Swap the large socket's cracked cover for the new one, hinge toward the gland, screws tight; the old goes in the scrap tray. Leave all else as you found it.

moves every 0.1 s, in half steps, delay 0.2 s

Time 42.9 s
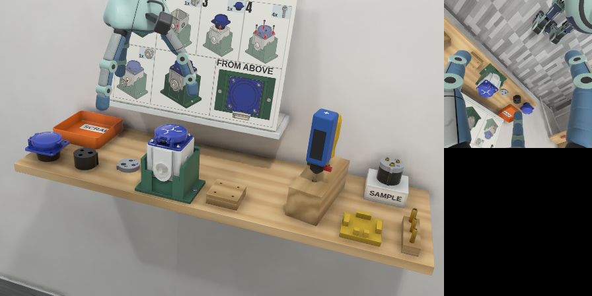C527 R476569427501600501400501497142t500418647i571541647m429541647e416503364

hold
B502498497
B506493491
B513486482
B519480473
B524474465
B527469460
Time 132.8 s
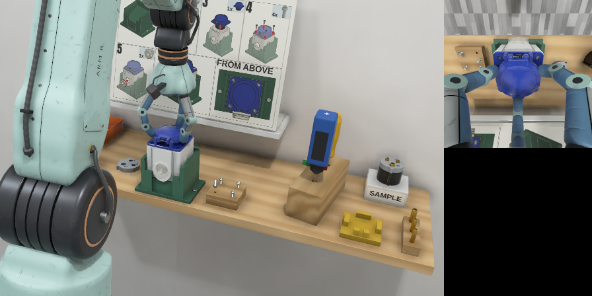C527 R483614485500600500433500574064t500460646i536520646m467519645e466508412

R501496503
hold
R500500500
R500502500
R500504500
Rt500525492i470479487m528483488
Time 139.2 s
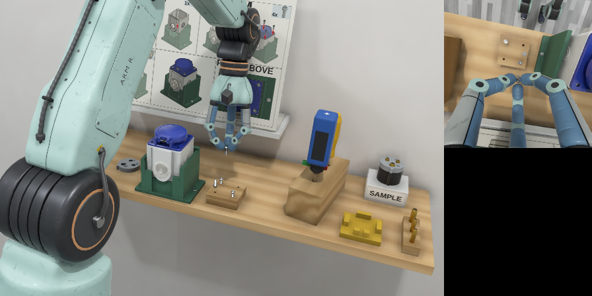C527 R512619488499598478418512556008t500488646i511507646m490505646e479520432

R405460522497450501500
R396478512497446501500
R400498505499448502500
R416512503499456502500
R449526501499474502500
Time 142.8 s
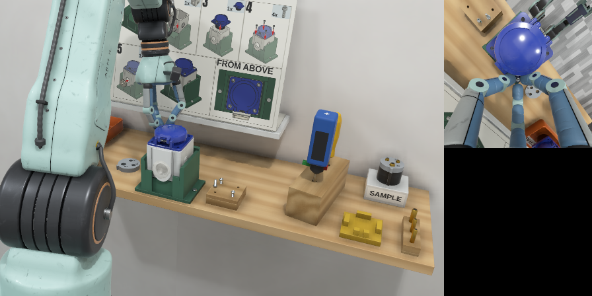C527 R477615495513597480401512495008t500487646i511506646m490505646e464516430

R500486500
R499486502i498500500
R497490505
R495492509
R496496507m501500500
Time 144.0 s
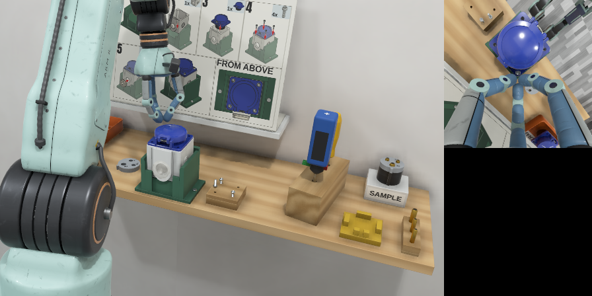C527 R476612496513597480401512495004t500489646i508505645m491505645e464516430

R518490492499560497500t500497501i504502502m496503502
R523496492498572499500t500495501i506503502m495503502
R524498491498576499500i505503501m495503501
R524496491500578500500
R524496491500578500500
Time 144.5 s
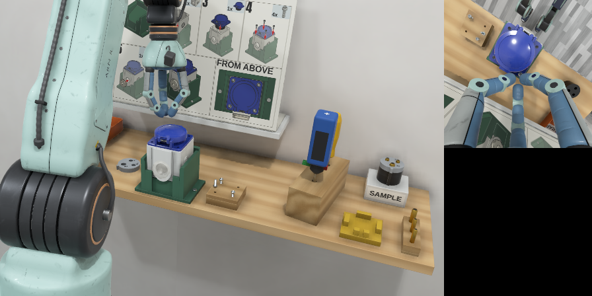C527 R479607495505597476406513533010t500487646i511506646m489506646e466516429

R523496488500576500500
R523496488498576499500
R523496488498576499500
R522496490500576500500
R522496490500576500500
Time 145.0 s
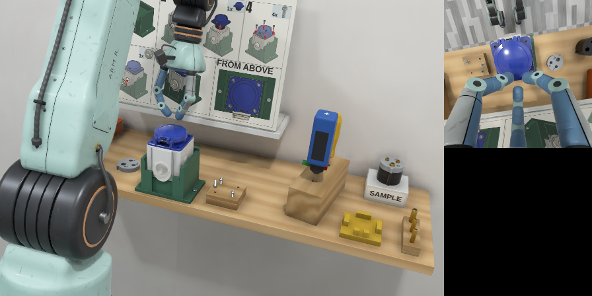C527 R485607492488597479452513587016t500484647i514508647m486508647e471515427

R523496488498576499500
R523498488499578497500
R522500485499578497500
R521502484500576500500
R520504486500576500500
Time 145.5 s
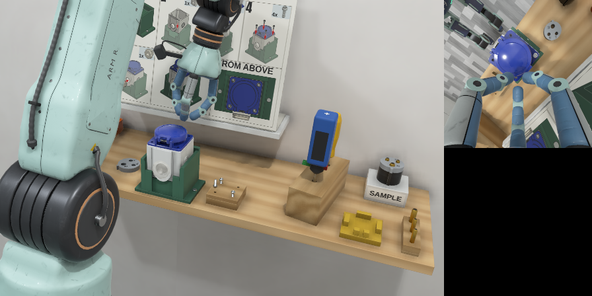C527 R491606489477597492522513597016t500484647i514508647m486508647e473512421

R522508485499576497500
R521510484499576497500
R521510484499576497500
R519512483498578499500
R519516483498578499500
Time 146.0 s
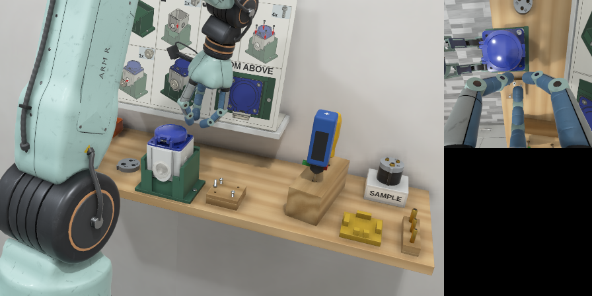C527 R497607486478597509580513558016t500484647i514508647m486508647e471508413

R519516483499576497500
R519516483499576497500
R520518481499576497500
R521520480499576497500
R524524479499574497500
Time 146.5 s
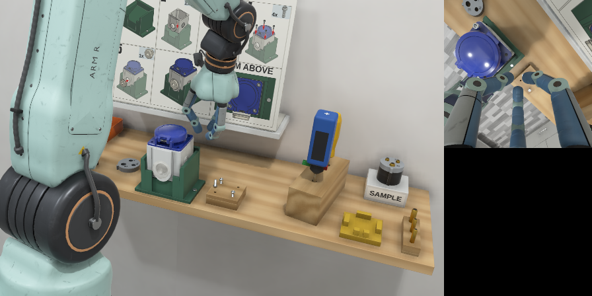C527 R503611482490597520599512490016t500484647i514508647m486508647e468506406

R532540468498562499500
R543556457498546499500
R547566453499534497500
R544570456499524497500
R527560472498512499500
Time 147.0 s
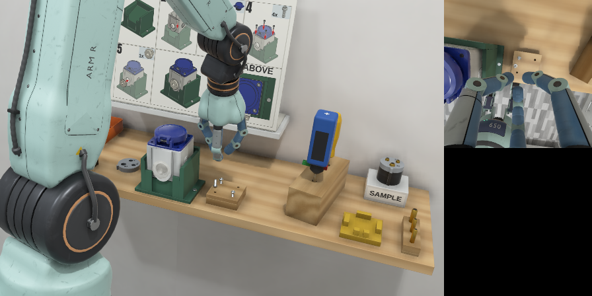C527 R511621474504598522575512435016t500484647i514508647m486508647e468506406

R510542490
R501524498
R498508499
hold
hold
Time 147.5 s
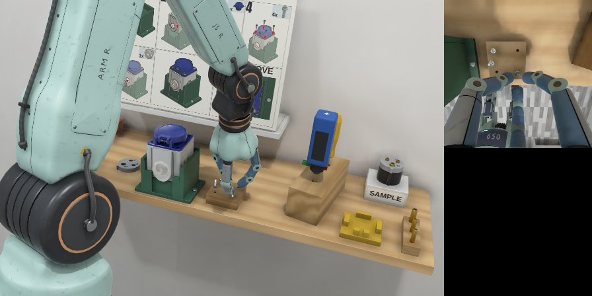C527 R518634468506598520568511427016t500484647i514508647m486508647e474509412

R499512502
R501524503
R501526503
R500520500
R498512499
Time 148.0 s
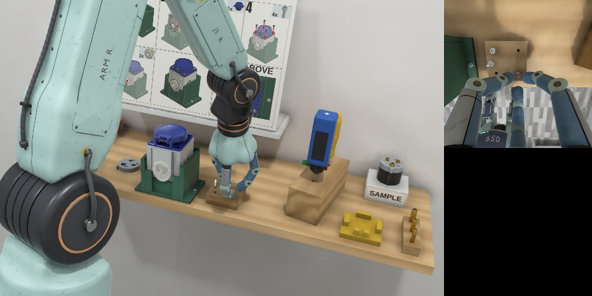C527 R518637468507598520568511427016t500484647i514508647m486508647e476510414

R500504500
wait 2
Rt500501500m501500500
Rt500503499i497498499m503498499
Rt500502500i498499500m502499500
Rt500502499i497498499m503498499
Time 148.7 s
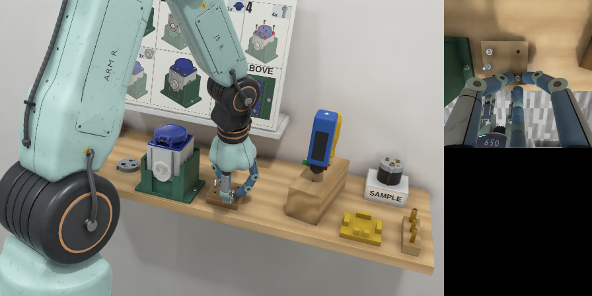C527 R518640468507598520568511427016t500484647i514508647m486508647e477511415

Rt500502500i497498500m502498500
Rt500502499i498499499m502499499
hold
Rt500502499i498499499m502499499
Ri498498499
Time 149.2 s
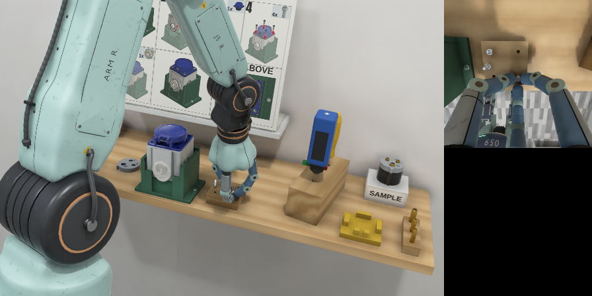C527 R518640468507598520568511427009t500487646i511507646m489506646e477511415

hold
Rt500501500
R500498500i499498499
R500492500
R500482500
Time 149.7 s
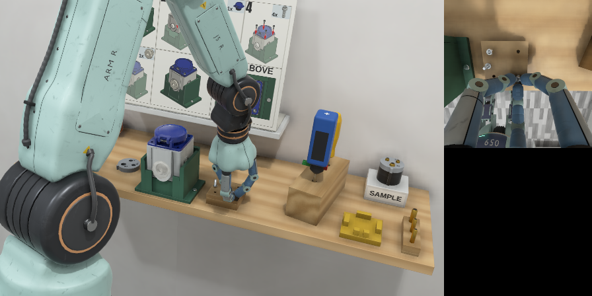C527 R518640468507598520568511427008t500487646i511507646m491505645e477511415

R497468501
R493454501500496500500
R473440503502478501500
R452430507502458501500
R439426509502450501500
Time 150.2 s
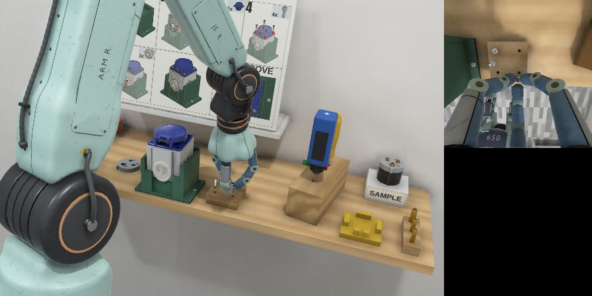C527 R517633468507598521569511428008t500487646i511507646m491505645e474508411

R437426510502448501500
R432430510502446501500
R432436510502444501500
R435458509501446503500
R445486508501454503500
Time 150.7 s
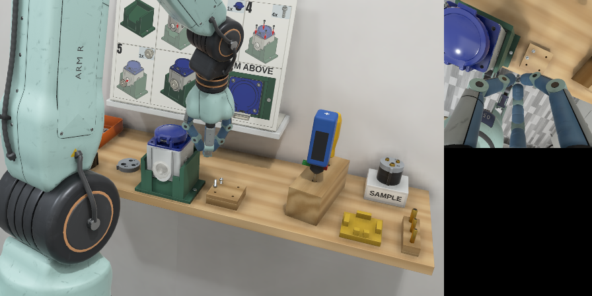C527 R501614470497597523593511464008t500487646i511507646m491505645e462503397

R467510506501472503500
R487524502
R498520499
hold
hold
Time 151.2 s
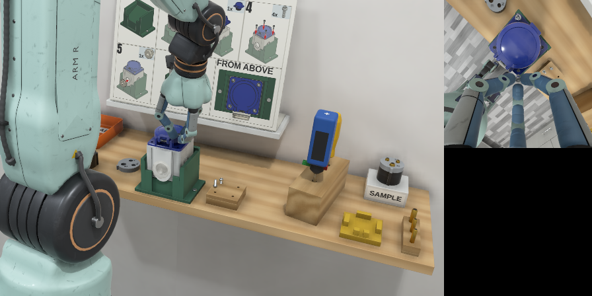C527 R489611472489597521599512496008t500487646i511507646m491505645e461503394

hold
R501504507
R499506511500498500500
R498506508
R499506502
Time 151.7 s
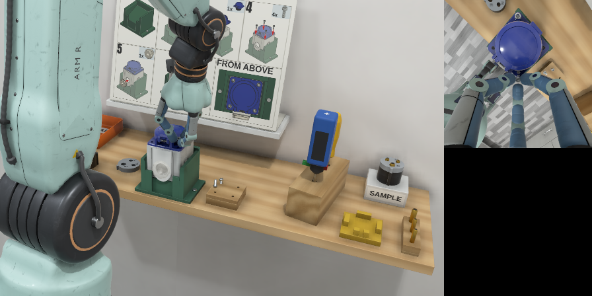C527 R489612472489597521599512496008t500487646i511507646m491505645e461503395

R500508500
R500508500
hold
hold
hold
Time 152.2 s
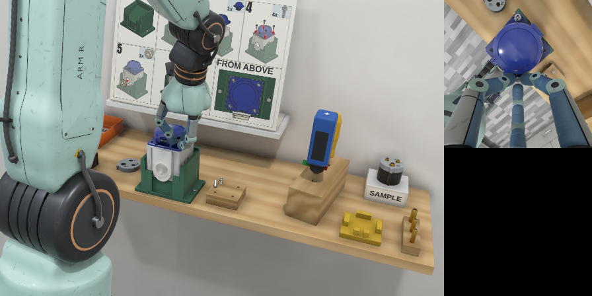C527 R489614473489597521599512497008t500487646i511507646m491505645e462503397

R500502500
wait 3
R501504498
R501506498
hold
R500502500t500502499i500498500
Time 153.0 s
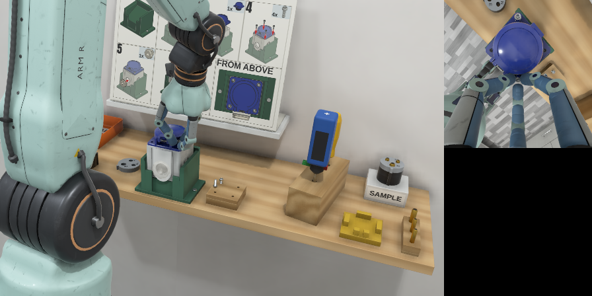C527 R489615473489597521599512497008t500487646i511507646m491505645e462503397

hold
hold
R500502500
hold
R500502500
hold
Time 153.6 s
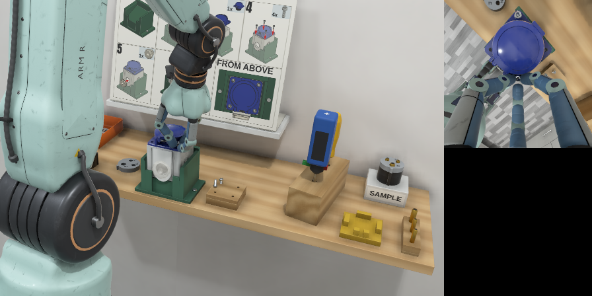C527 R489615473489597521599512497008t500487646i511506646m491505645e463503398

R500500500
R500496500
R500492500
R500490500
R499488502i498499499
R500488500
R505490496
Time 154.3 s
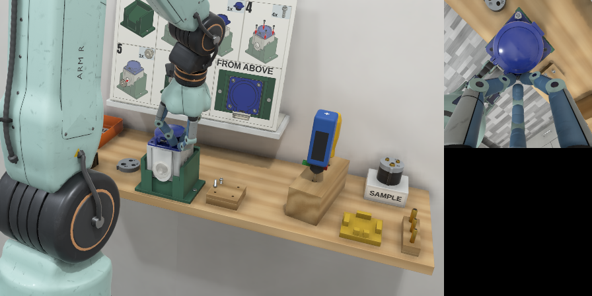C527 R489614473489597521599512497007t500488646i511505646m491505645e462503397

R507492492t500498501i501501501m498501501
Rt500500501i499500500m501500500
R501498498t500500501
Rt500501499i498499499
Rt500499500i501501500m498501501
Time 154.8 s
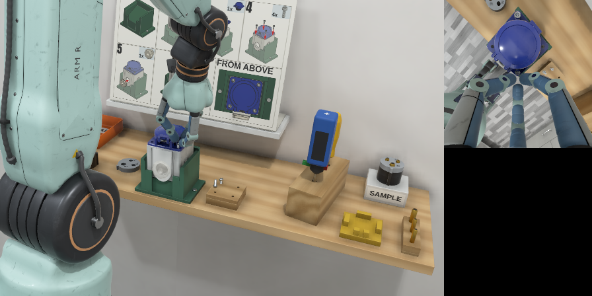C527 R490612472489597521599512497007t500488646i510506646m490506646e461503395

R500498500t500500501i501500501m499500501
R502486501500496500500t500500501
R505476503501488498500t500496500i504502501m496502501
R512480507501464498500
R521490512500438500500t500496500i503502500m496502500
R527494518500426500500
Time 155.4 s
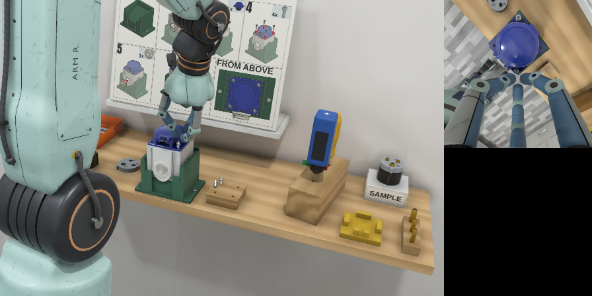C527 R491608472488597521599511504010t500487647i511506647m489506646e461503394

R529496519500422500500i501501500
R528500516500420500500
R525504517500420500500
R527510518500420500500
R527518518502422501500
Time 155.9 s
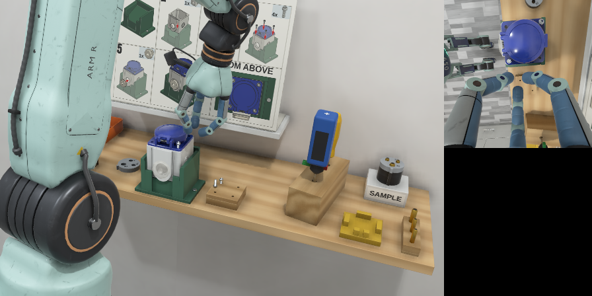C527 R497607476478597508573511567016t500484647i514508647m486508646e468506405

R527526518501422498500
R525532517501422498500
R523538516501422498500
R525544517501422498500
R525548517501422498500
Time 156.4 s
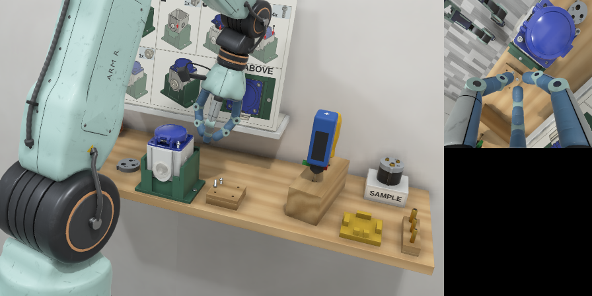C527 R504613480479597491508510599016t500484647i514508647m486508646e476512419

R525552517501422498500
R523556516501424498500
R521556512501434498500
R510550506501460498500
R503540502
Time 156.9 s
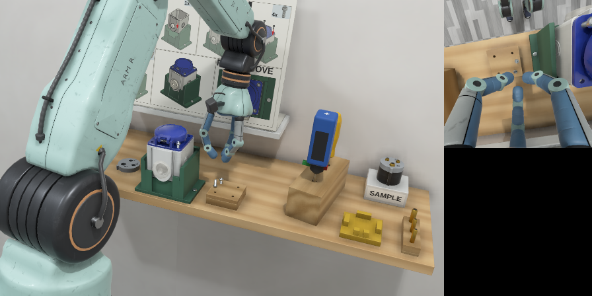C527 R511627484490598480441511580016t500484647i514508647m486508646e481520431

R500522500501498498500
hold
hold
hold
R500500500
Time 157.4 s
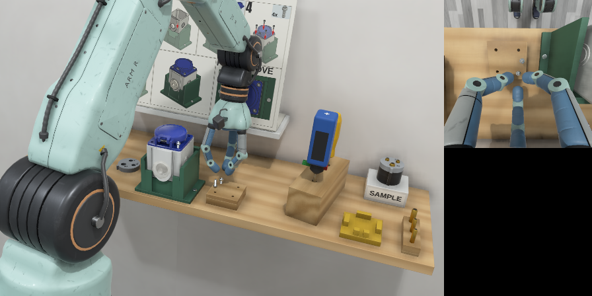C527 R512634485494598479432511573016t500484647i514508647m486508646e483523435

R500508500
R499520497
R499526497
R498524499
R498518499
hold
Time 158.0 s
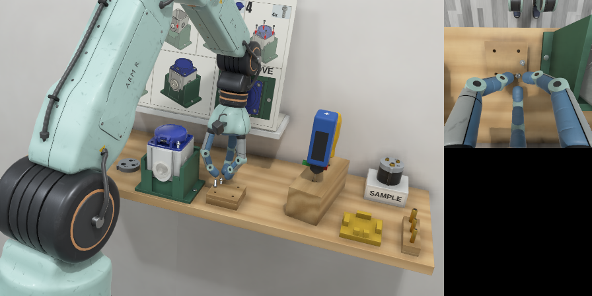C527 R512638484494598480432511573016t500484647i514508647m486508646e483524436

hold
Rt500501500i499500500
Rt500503499i497498499m503499499
Rt500503500i498499500m502499500
Rt500502499i497498499m503499499
Rt500502500i498499500m503498500
Rt500502499i497498499m502499499
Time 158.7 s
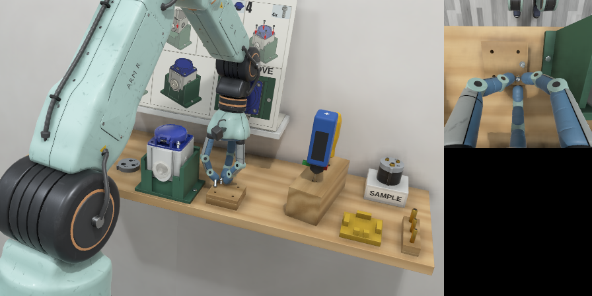C527 R512640484494598480432511573012t500486646i512507646m488507646e484525437

hold
Rm501499499
hold
hold
R500492500
